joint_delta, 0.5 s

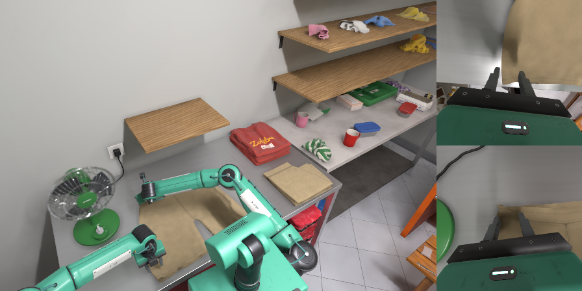R joints 111 -9 -119 64 -94 57 -112, 751 149 893, 61 5 -79, 17 -98 7, 42. L joints 135 57 -122 139 -69 75 -105, 370 223 901, 0 -6 -100, 3 -100 6, 42. Torso joints 464. Base. Camera -265 282 1974, 69 -38 -61, -48 -88 1

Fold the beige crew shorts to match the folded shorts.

R473460499443500501489500 L471507484515454482513500
